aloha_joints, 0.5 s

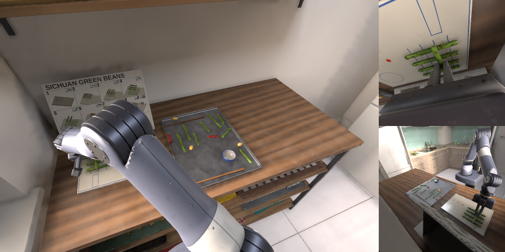R joints -41 54 64 -21 45 52, 573 368 47, 40 1 -92, -3 100 0, 10. Torso joints 505. Base. Camera 20 130 674, 68 -22 -70, -30 -95 0
[-0.713, 0.942, 1.121, -0.370, 0.787, 0.908, 0.09, 0.505, 0.000, 0.000, 0.000]

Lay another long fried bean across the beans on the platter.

[-0.709, 0.961, 1.118, -0.375, 0.770, 0.913, 0.07, 0.505, 0.000, 0.000, 0.000]
